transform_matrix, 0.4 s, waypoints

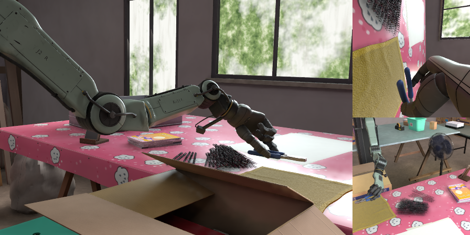R 843 -253 106, 8 -74 -67, 99 11 0, 28, tips 19 23 149, 20 86 150, 8 54 75, -14 51 67. Camera -198 -806 363, 74 66 -14, 67 -74 2
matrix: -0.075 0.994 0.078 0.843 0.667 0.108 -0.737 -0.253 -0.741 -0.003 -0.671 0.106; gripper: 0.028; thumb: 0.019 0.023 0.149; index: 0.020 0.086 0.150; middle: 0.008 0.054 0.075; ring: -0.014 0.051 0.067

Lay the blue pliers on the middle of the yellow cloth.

matrix: -0.061 0.996 0.058 0.846 0.689 0.084 -0.720 -0.276 -0.722 -0.004 -0.692 0.036; gripper: 0.013; thumb: 0.020 0.044 0.145; index: 0.022 0.067 0.145; middle: 0.008 0.053 0.076
